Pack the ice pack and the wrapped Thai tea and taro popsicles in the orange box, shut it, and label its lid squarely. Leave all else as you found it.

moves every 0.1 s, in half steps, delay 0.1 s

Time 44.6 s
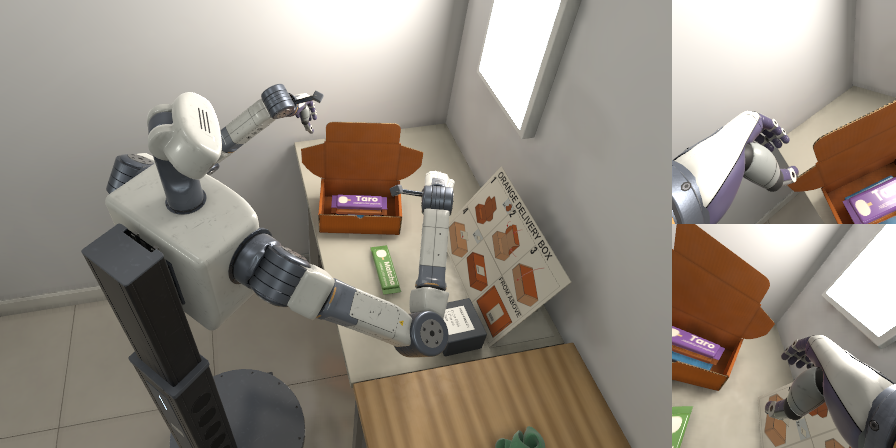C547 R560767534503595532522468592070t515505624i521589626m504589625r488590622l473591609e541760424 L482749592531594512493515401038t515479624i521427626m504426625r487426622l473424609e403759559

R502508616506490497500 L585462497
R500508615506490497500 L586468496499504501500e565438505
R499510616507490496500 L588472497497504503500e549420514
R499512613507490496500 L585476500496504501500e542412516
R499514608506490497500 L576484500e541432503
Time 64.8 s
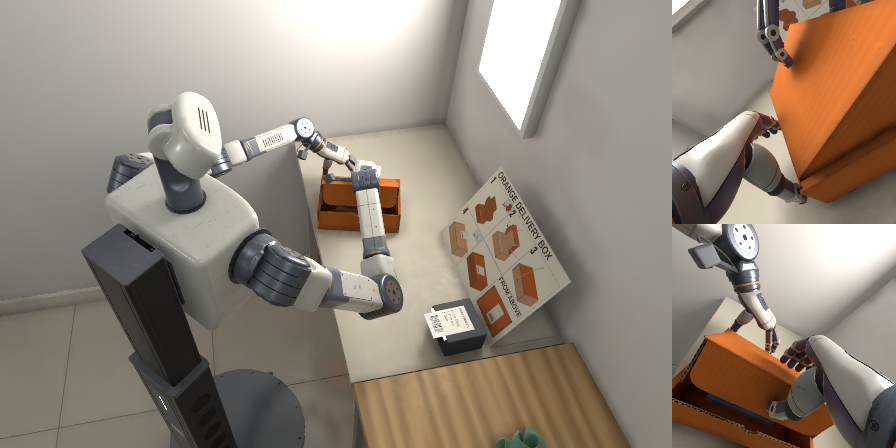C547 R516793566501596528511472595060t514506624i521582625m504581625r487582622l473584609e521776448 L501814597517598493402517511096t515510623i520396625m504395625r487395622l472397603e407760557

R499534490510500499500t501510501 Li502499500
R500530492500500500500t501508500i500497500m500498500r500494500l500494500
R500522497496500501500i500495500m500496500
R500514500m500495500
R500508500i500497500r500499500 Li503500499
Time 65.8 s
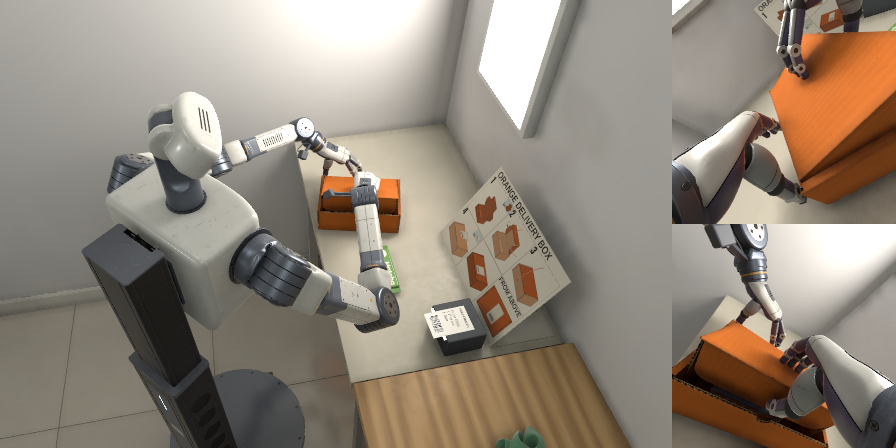C547 R515801561502594533510467594061t514507624i521582625m504584625r487580622l473578609e519780440 L502814597517598492402517511096t515510623i522399626m504395625r487395622l472397603e407760557

R501542486t500498500m500501500 L501498507i499497499
R502542496t500501500 L501500510
R500532500t500502500
R500518500 L501500504
hold
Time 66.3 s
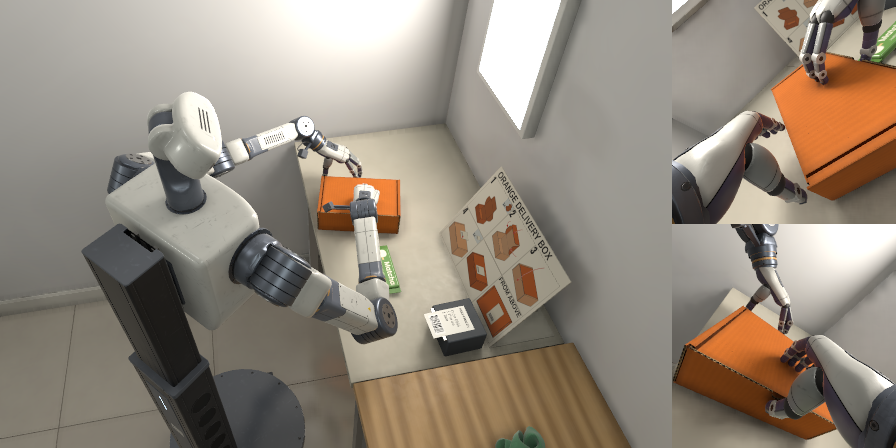C547 R515809558502594533510467594064t514506625i521583625m504586624r487582622l473582609e518782438 L502814599517598492402517512096t515510623i521398626m504395625r487395622l472397603e409759557

Rm500499500
R501508501
Rt500501500
hold
R501506501i500499500 L500500503
R500504500m500498501 L498500504
R500494497 L495494510
R502482493t500502500 L491486517
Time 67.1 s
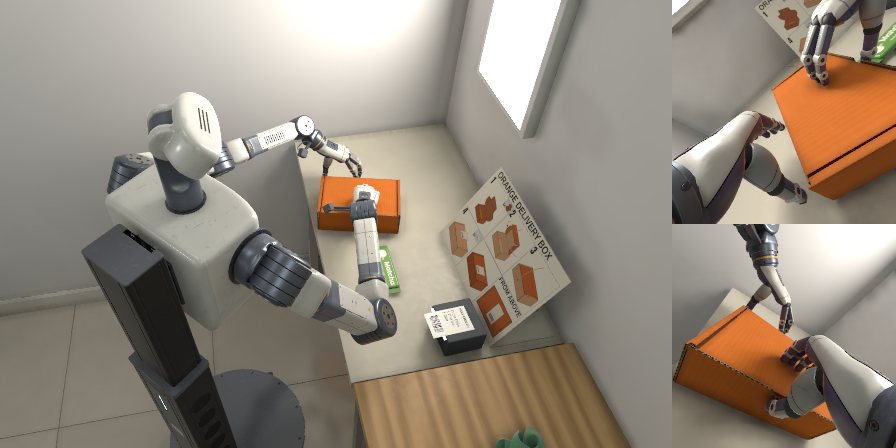C547 R515809558501594533511467594063t514507625i521583625m504586625r487582622l473582609e518782437 L501813600517598493402517512096t515510623i521398625m504395625r487395622l472397603e409758557

R501470480t500501500 L488472519
R497466462t500499500i500504500m500502500r500506500l500506500 L485458519
R497460465l500505501 L485444516
R500448492 L488432514e478476523
R501442516l500501500 L492434512
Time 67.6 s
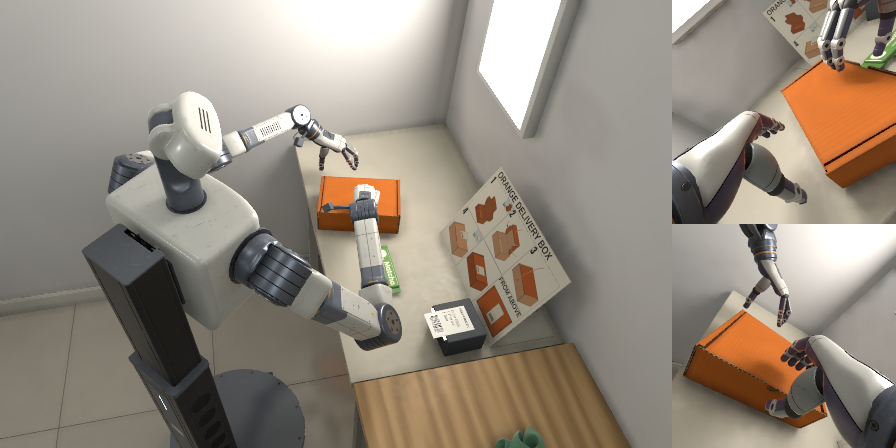C547 R515800551501595533511467594065t514507625i521586625m504586625r487587622l473588609e521780433 L498803604517598493402517512096t515510623i521398625m504395625r487395622l472397603e405754562

R499448525i500501500l500502499 L494446511
R499464520 L496464507
R501484510 L499482501
R501496501
hold
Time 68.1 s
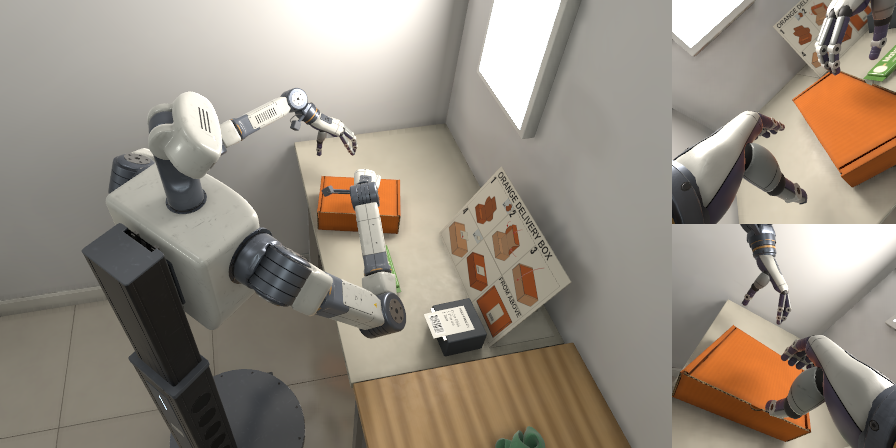C547 R515791556501595532511468594066t514506625i521587625m504587625r487588622l473590609e523778439 L497792606517598493402517512096t515510623i521398625m504395625r487395622l472397603e403751564

hold
B501502495
B505506482
B510512464
B514517449
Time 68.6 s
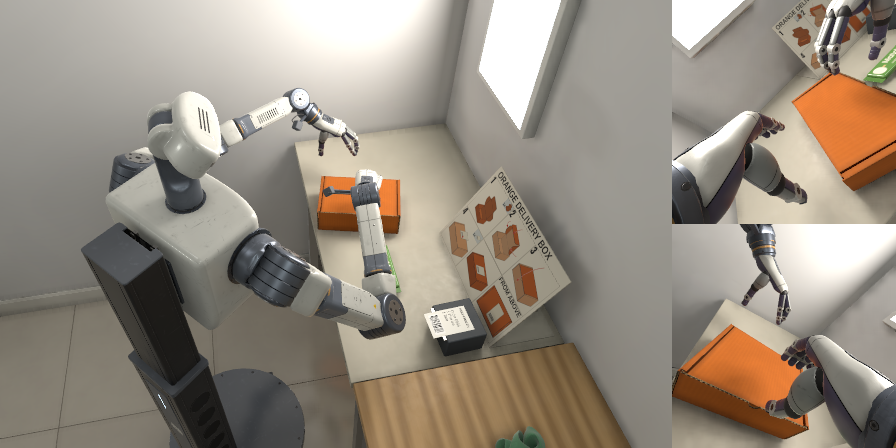C547 R518790554503595532514467594066t515506625i521587625m504587625r487588622l473590609e522778436 L502792605516598492403518515096t515510623i521398625m504395625r487395622l472397603e409751567

B517521440
B516522439
B513521444
B509516457
B506510473
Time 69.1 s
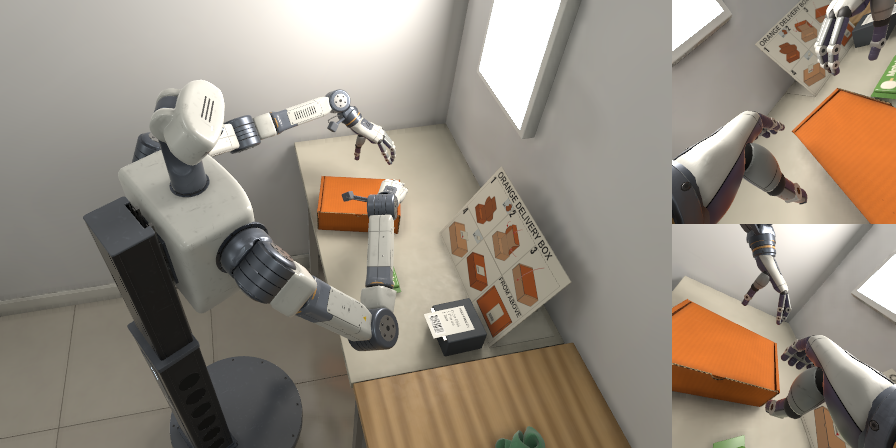C547 R537791542510595531535468588066t515506625i521587625m504587625r487588622l473590609e515778427 L533793595514598488409517537096t515510623i521398625m504395625r487395622l472397603e432751578

hold
hold
hold
hold
hold
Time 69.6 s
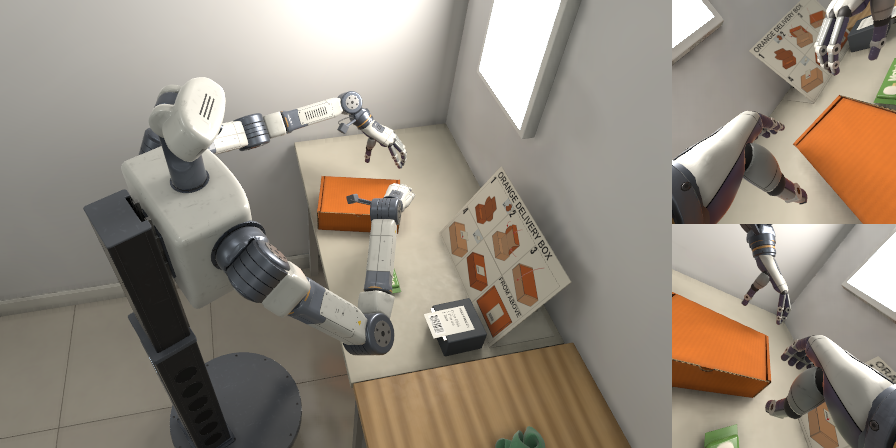C547 R539790540510595531536468587066t515506625i521587625m504587625r487588622l473590609e514778426 L535792594514598488409517538096t515510623i521398625m504395625r487395622l472397603e434751579

hold
R512490481496502498500t500507499i500490500m500490500r500491500l500488501 L498498504500498500500
R524478456494504497500t500510499i500487500m500488500r500488500l500486501 L494496508
R535468435492506494500t500510500i500488500m500488500r500488500l500488500 L492494512500496497500
R538466421489508494500t500511500i500493500m500495500r500493500l500496500 L492494512500496497500
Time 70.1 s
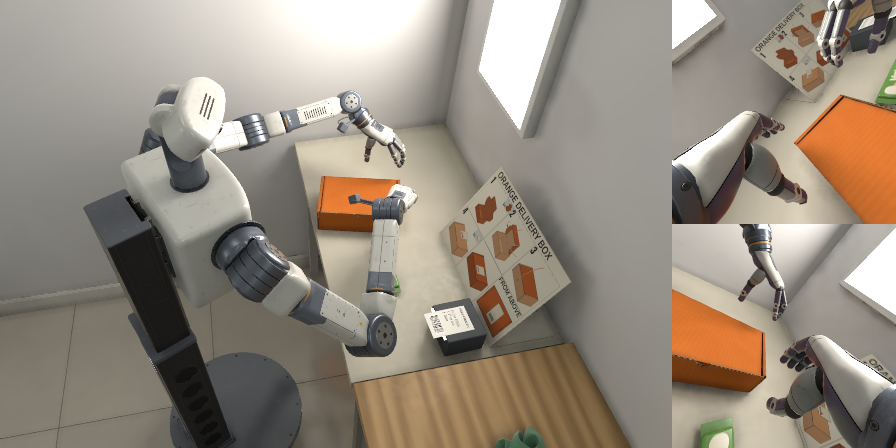C547 R542787534512595528537470588048t515514624i521577625m504577625r487578622l473578610e517775420 L535792595514598488409518537096t515510623i521398625m504395625r487395622l472397603e432751580

R541460412488512492500t500509500i500495500m500495500r500494500l500496500 L492494512500496497500
R540456405486514491500t500503500i500496500m500496500l499496500 L492494515500494497500
R539452401486516491500t500503500r500497500 L492492518500494497500
R536454398486518488500t501506499i500497500l500499500 L491492517500494497500
R533464395489524483500t500502500i500499500 L489492518500494497500
